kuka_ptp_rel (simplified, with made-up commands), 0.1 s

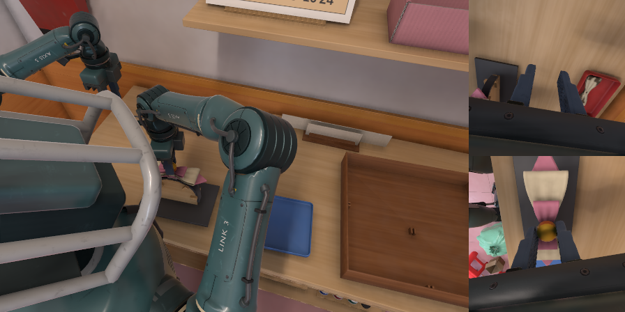R joints 132 -13 -112 88 -43 66 137, 323 136 174, -1 0 -100, 81 58 -1, 26. L joints 131 78 -108 109 -74 108 -34, 366 392 235, 0 0 -100, 92 40 0, 32. Torso joints 358. Base. Camera 43 -272 783, 51 37 -77, 60 -80 1

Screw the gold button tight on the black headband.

R: PTP_REL {A1 1.29, A2 -0.62, A3 -1.07, A4 -0.01, A5 1.79, A6 -0.80, A7 6.21}
R: GRIP(36.1)
